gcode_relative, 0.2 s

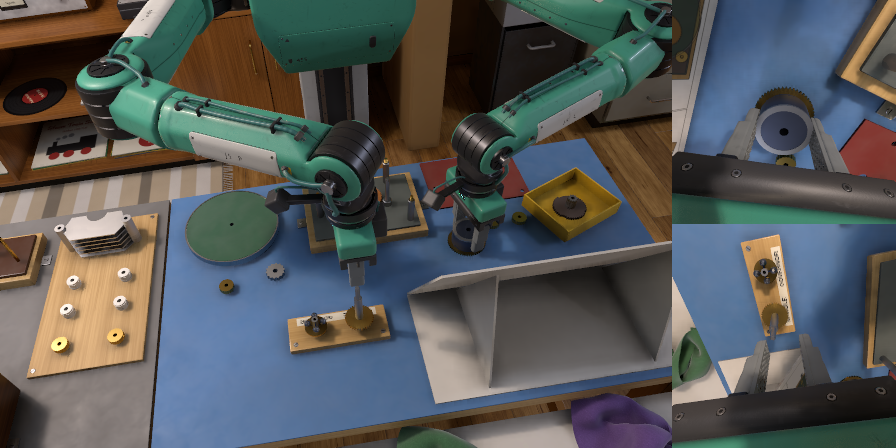R 682 -41 150, -2 0 -100, -100 -2 2, 32. L 551 176 25, 0 1 -100, -96 -27 0, 52. Base. Camera 1145 -76 784, -65 2 -76, 11 99 -7

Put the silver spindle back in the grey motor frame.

T1 G91 G1 X8.8 Y-1.0 Z-24.3
T2 G91 G1 X0.0 Y0.0 Z0.0 A0.0 B0.0 C0.0 S41.5
